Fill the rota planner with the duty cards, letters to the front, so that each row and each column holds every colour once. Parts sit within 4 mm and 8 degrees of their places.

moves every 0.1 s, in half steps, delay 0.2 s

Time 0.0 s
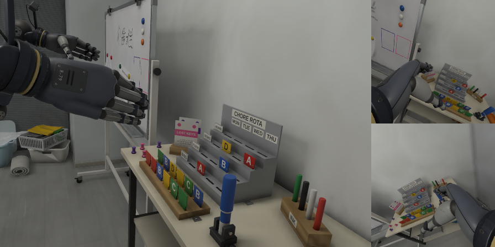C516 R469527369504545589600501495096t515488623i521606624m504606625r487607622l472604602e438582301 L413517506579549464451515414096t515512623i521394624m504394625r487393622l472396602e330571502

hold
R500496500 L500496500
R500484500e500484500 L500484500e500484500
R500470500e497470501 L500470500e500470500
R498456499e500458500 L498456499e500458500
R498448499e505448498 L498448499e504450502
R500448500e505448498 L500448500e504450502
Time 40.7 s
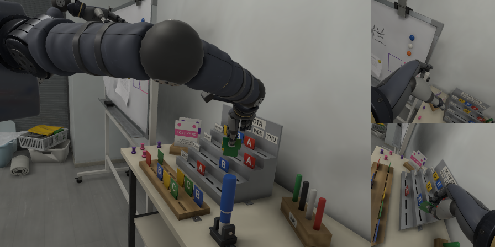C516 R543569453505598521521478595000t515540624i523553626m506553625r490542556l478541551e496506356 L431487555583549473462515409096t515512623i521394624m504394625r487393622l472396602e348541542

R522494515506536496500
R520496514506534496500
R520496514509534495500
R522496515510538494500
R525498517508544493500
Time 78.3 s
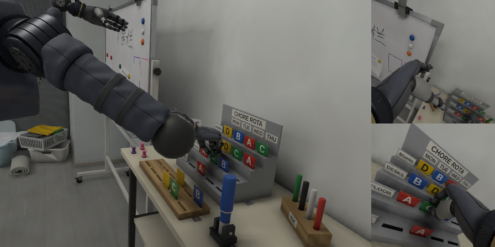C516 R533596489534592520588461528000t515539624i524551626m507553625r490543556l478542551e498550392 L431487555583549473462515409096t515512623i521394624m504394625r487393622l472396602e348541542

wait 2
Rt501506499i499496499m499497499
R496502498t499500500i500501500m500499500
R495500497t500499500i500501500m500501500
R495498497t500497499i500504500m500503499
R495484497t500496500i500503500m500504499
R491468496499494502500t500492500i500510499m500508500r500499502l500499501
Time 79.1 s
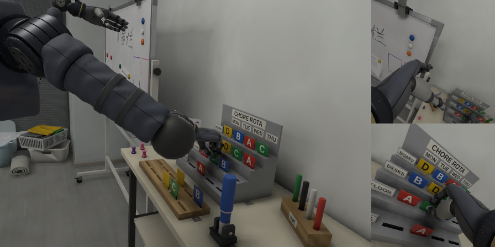C516 R533596489534592520588461528001t515537624i525553627m507555626r490543556l478542551e498550392 L431487555583549473462515409096t515512623i521394624m504394625r487393622l472396602e348541542

R484466488496474505500t500494500i500512499m500507500r500500504l501498505
R479476479494452508500t500497500i499509497r500499504l500499504
R480488477490436511500i499504499r500497504l501498504
R481494480488428512500i500499500r500498504l501499504
R482498482487428509500r500499505l501499504
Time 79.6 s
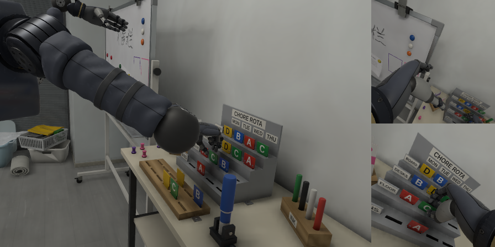C516 R529590486525594523580467550018t515530624i524564625m507563625r490542560l478540555e501539380 L431487555583549473461515409096t515512623i521394624m504394625r487393622l472396602e348541542

R483500485488430507500e511430472
R486498487490438506500
R492496489492448503500
R492500489493454501500
R491502491493454501500
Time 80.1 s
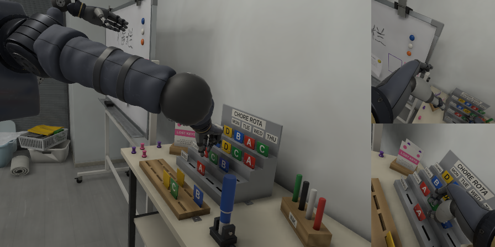C516 R523590482504598520538479590018t515530624i524563625m507564625r490540566l479539559e503524374 L431487555583549473462515409096t515512623i521394624m504394625r487393622l472396602e348541542

R488502492493452501500
R486502493494450499500
R485502490492446498500
R481504489492436498500
R477504487493428497500
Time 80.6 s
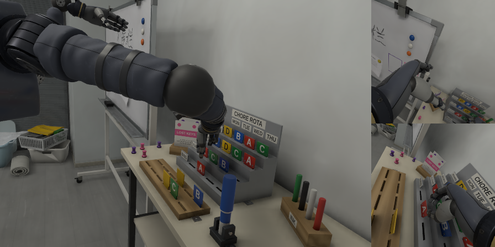C516 R520591479497599514496486599018t515530624i524563625m507564625r490540566l479539559e504524377 L431487555583549473462515409096t515512623i521394624m504394625r487393622l472396602e348541542

R476506486494424495500
R478506485492422494500
R478508485494422495500
R478508485496424494500e507510554
R479510483496424494500e505506554
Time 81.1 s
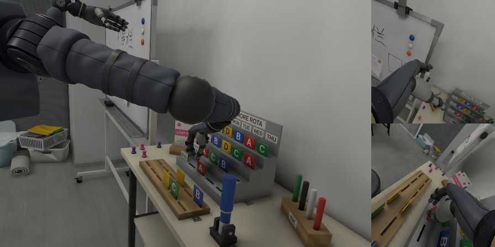C516 R515593475495600504434494575018t515530624i524563625m507564625r490540566l479539559e506530388 L431487555583549473462515409096t515512623i521394624m504394625r487393622l472396602e348541542

R479510483496424494500e504506553
R478512485498424495500
R480514486500424496500
R481516484499424497500e501500549
R481518484499426497500
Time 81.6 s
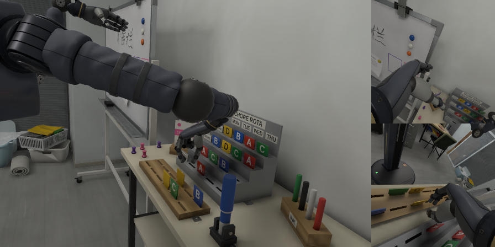C516 R509595471499600501401499514018t515530624i524563625m507564625r490540566l479539559e506532401 L431487555583549473462515409096t515512623i521394624m504394625r487393622l472396602e348541542

R481528484498436499500
R482538487500450500500
R490538493500474500500
R498530499
R500518500
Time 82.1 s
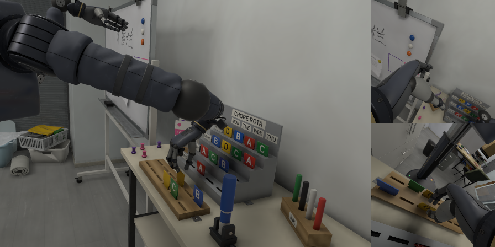C516 R504603467500600500409500459018t515530624i524563625m507564625r490540566l479539559e505535409 L431487555583549473462515409096t515512623i521394624m504394625r487393622l472396602e348541542

hold
hold
Rt500501500i500499500m499498500
Rt500505500i500495500m499495500
Rm500495500
Rt500505500i500495500m500495500
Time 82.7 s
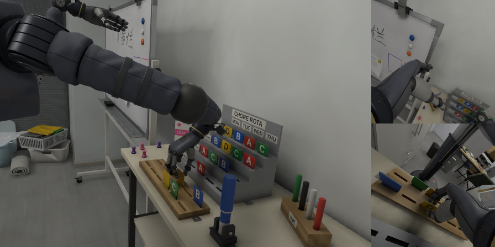C516 R504606467500600500409500458016t515531624i524562625m506563625r490540566l479539559e505536410 L431487555583549473462515409096t515512623i521394624m504394625r487393622l472396602e348541542

Rt500504500i500495500m500495500
Rt500504500i500495500m500495500
Rt500504500i499494500m500495500
Rt500504500m500495500
Rt500503499i499499499m500499499
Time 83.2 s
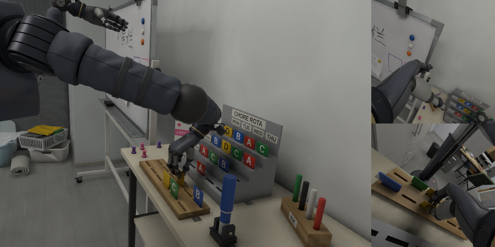C516 R504606467500600500409500458001t515538624i524554626m506554625r490540566l479539559e505536410 L431487555583549473462515409096t515512623i521394624m504394625r487393622l472396602e348541542

Rt501508497i499498498m500498498r500500499l500501499
Rt501512495i499496498m500496497r500500497l501500497
R500490500i499494498l501500497
R500474500t501511496m499494497r500500497l501501497
R507460499500510500500r500500497l501500498
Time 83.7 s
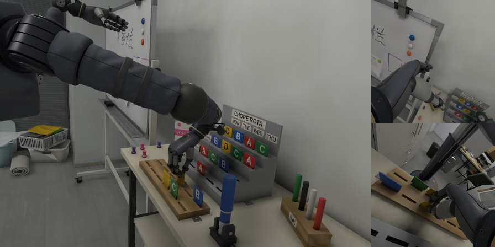C516 R504606467500600500409500458000t515540624i524553625m507553625r490540564l479539557e505535410 L431487555583549473462515409096t515512623i521394624m504394625r487393622l472396602e348541542

R516456494500524500500l500500498
R524462492500544500500r500500497l500500498
R527472491499562502500e505482452
R527480491501572503500r500501497l500501498e504482444
R528484491501574503500e502482441
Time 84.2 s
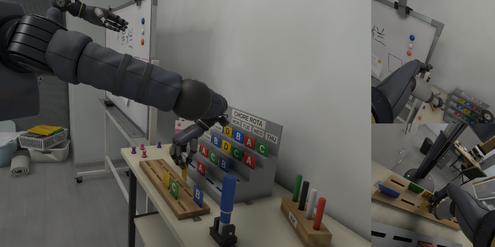C516 R508596466500600500402500481000t515540624i524553625m506553625r490540559l479540554e507531402 L431487555583549473462515409096t515512623i521394624m504394625r487393622l472396602e348541542

R527486491501572503500
R527486491503572504500r500501499l500501499
R527486491504572506500
R527486491504572506500
R528488489505572504500r500501499
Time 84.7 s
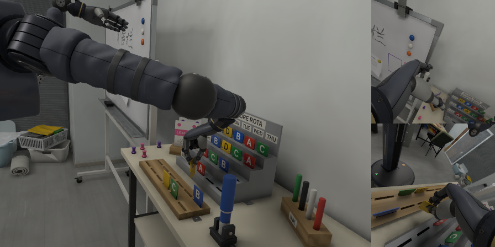C516 R515592464497600501412497547000t515540624i524553625m506553625r490541557l478541551e506527385 L431487555583549473461515409096t515512623i521394624m504394625r487393622l472396602e348541542

R529488490507574503500
R527488491507574503500
R527488491509572504500
R527490491510572503500
R528492489511572501500
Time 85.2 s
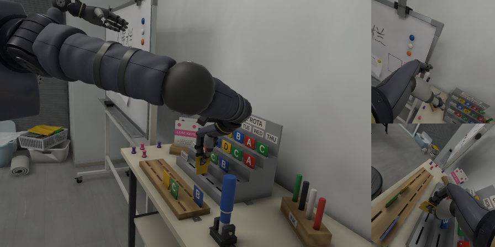C516 R523589461496600509461490591000t515540624i524553625m506553625r490542556l478541551e502519368 L431487555583549473461515409096t515512623i521394624m504394625r487393622l472396602e348541542

R524492492511562501500
R519494493509548500500
R513496495507540499500
R512496497507538499500
R513496495505534498500
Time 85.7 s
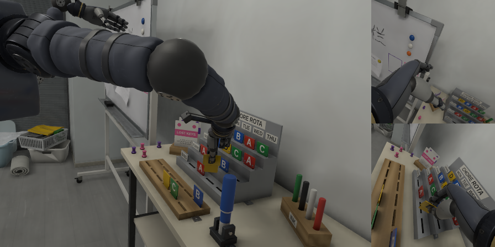C516 R529587459503598518515482597000t515540624i524553625m506553625r490542556l478541551e498512360 L431487555583549473462515409096t515512623i521394624m504394625r487393622l472396602e348541542

R511498496505530498500
R509498495505528498500
R511496496505528498500
R512496497506530496500
R512496497506536496500
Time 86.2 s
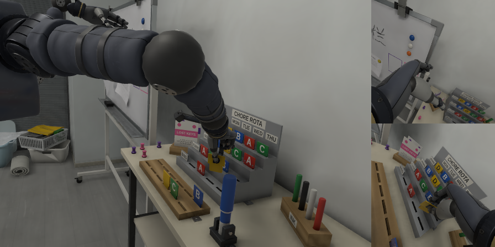C516 R532586458510597521541477588000t515540624i524553625m506553625r490542556l478541551e497510358 L431487555583549473462515409096t515512623i521394624m504394625r487393622l472396602e348541542

R515496496507546495500
R520496496509552491500
R526498497510560489500
R533500496511564487500
R532508498508550488500
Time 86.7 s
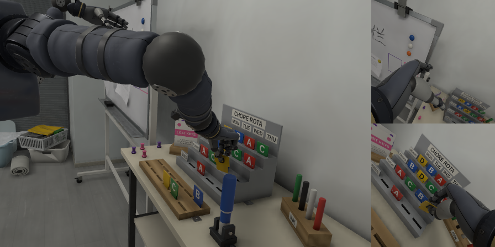C516 R537585457524595521570468564000t515540624i524553625m506553625r490542556l478541551e498513360 L431487555583549473462515409096t515512623i521394624m504394625r487393622l472396602e348541542

R527516500503528493500
R515514501501512498500
Rt500510497r499501500l500501500
hold
hold
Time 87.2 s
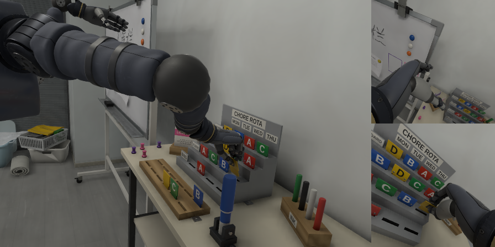C516 R544588457535592516584461538000t515540624i524553625m506553625r490542556l478541551e500519366 L431487555583549473462515409096t515512623i521394624m504394625r487393622l472396602e348541542

R500510500
R500518500e505500509
R500522500
R502516501
R505514503
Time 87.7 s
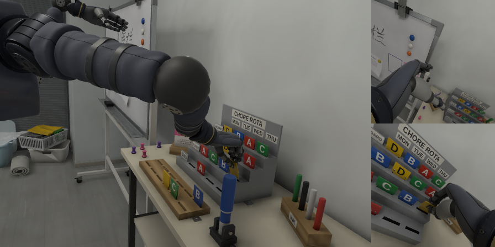C516 R544590457535592516584461538000t515540624i524553625m506553625r490543556l478542551e501519367 L431487555583549473462515409096t515512623i521394624m504394625r487393622l472396602e348541542

R513506506
R514504507
R513506506
R508514502
R504518502
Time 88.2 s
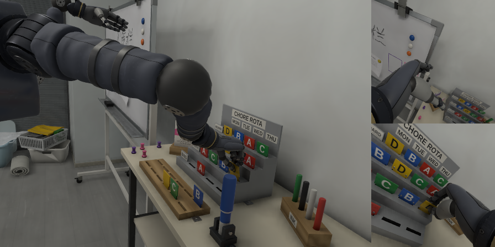C516 R546593458535592516584461538000t514540624i524553625m506553625r490543556l478542551e502521369 L431487555583549473462515409096t515512623i521394624m504394625r487393622l472396602e348541542

R500514500
R500510500
hold
hold
hold
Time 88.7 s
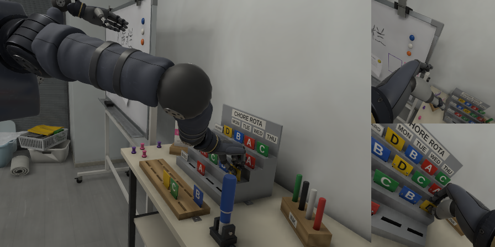C516 R547596458535592516584461538000t514540624i524553626m506553625r490543556l478542551e502523370 L431487555583549473462515409096t515512623i521394624m504394625r487393622l472396602e348541542

Rt501505499i499497499m500497499
R498500499t500499500i500499500m500499500
R496500498t500498500i500501500m500501500
R496498498t500497500i500502500m500502500
R496484498t500496500i500504500m500503499
R494466499t500493500i500508499m500507499r500499502l500499501
R478462496i500508499m500507499r500500504l501498505
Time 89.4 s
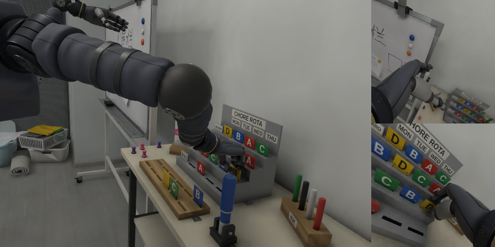C516 R547595458535592516584461538005t514537624i524557626m506557626r490543556l478542551e502522369 L431487555583549473462515409096t515512623i521394624m504394625r487393622l472396602e348541542

R458470491i500505500m500505500r500500504l500499503
R436484485499500502500t501498500i500501500m500501500r500499503l501498504
R418492481r501497504l501499504
R406502479498498504500r500498504
R400510477r500499503
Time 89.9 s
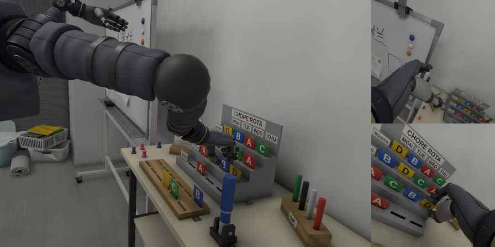C516 R534589455535592516584462538017t515531624i524563625m506563625r490541562l478539557e500518365 L431487555583549473461515409096t515512623i521394624m504394625r487393622l472396602e348541542

R400518477498500504500r500500502l500500501
R402524478498500504500
R411532482496500503500r500500501
R424540484496500503500
R446546488
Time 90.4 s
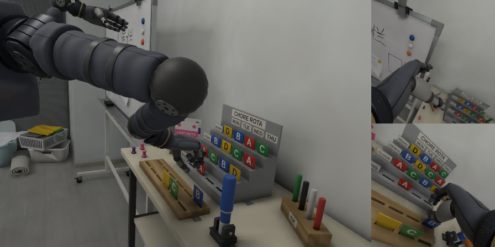C516 R508594449532593515585464539017t515531624i524563625m506563625r490540565l478539559e500522365 L431487555583549473461515409096t515512623i521394624m504394625r487393622l472396602e348541542

R469550492499498502500
R486546498
R496534500
R500518500
hold
